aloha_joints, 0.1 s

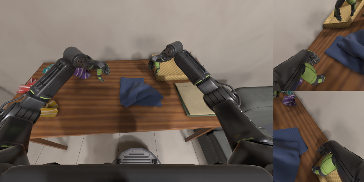R joints 62 23 -49 73 53 -71 5, 634 -117 900, -1 0 -100, 86 50 -1, 47, tips 15 16 124, 21 77 126, 4 78 125, -12 79 122, -28 80 109. L joints 53 43 -43 103 52 -79 22, 546 199 923, 0 -1 -100, -94 34 0, 47, tips 15 -16 124, 21 -77 125, 4 -78 125, -13 -78 122, -28 -80 109. Torso joints 389. Base. Head 0 52. Camera 98 1 1351, 62 0 -79, 0 -100 0
[0.919, 0.743, -0.746, 1.789, 0.910, -1.377, 0.389, 0.49, 0.015, -0.016, 0.124, 0.021, -0.077, 0.125, 0.004, -0.078, 0.125, -0.013, -0.078, 0.122, -0.028, -0.080, 0.109, 1.089, 0.410, -0.857, 1.276, 0.926, -1.238, 0.084, 0.49, 0.015, 0.016, 0.124, 0.021, 0.077, 0.126, 0.004, 0.078, 0.125, -0.012, 0.079, 0.122, -0.028, 0.080, 0.109, 0.389, 0.000, 0.000, 0.000, 0.000, 0.906]

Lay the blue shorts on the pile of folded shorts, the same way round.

[0.975, 0.627, -0.782, 1.636, 0.880, -1.347, 0.339, 0.49, 0.015, -0.016, 0.124, 0.021, -0.077, 0.125, 0.004, -0.078, 0.125, -0.013, -0.078, 0.122, -0.028, -0.080, 0.109, 1.109, 0.344, -0.871, 1.202, 0.904, -1.211, 0.081, 0.49, 0.015, 0.016, 0.124, 0.021, 0.077, 0.126, 0.004, 0.077, 0.124, -0.012, 0.079, 0.122, -0.028, 0.080, 0.109, 0.389, 0.000, 0.000, 0.000, 0.002, 0.905]
